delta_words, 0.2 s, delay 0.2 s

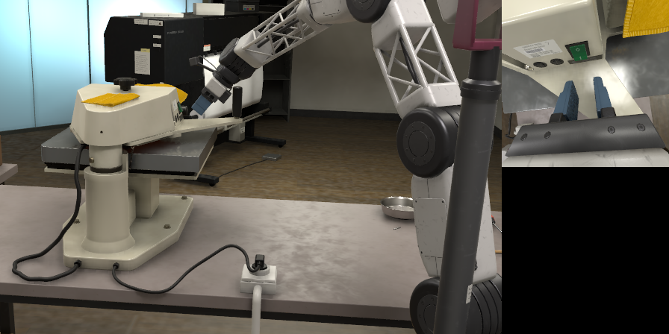R -141 363 1931, -61 79 4, 7 0 100, 27. Camera 731, 1 27 96, 100 -3 0

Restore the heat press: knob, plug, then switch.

R left 21 down 10 away 1 close 26
